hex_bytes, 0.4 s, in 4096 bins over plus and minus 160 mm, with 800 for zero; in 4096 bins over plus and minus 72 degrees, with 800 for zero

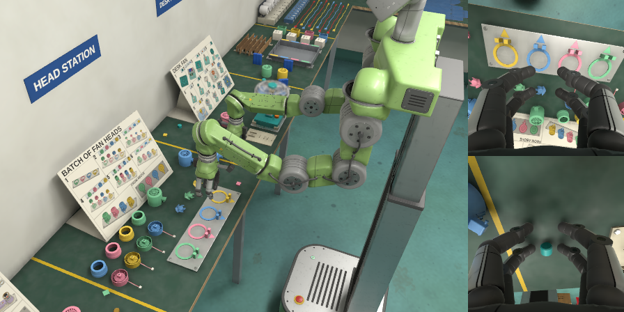R 37 1179 1462, 1 100 -1, 46 0 89, 34, tips 19 -25 146, 18 25 146, -18 25 146, -18 -25 146. L -63 1042 1061, 0 100 0, -26 0 -96, 30, tips 18 23 146, 18 -23 147, -18 -23 147, -18 23 146. Base. Camera 1197, 2 64 77, 100 -3 0

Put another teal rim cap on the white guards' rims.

800800800800800800CED80084C8008007B98018007B9801800847801800800800800800800C23800800800800800800800800800800800800800800800
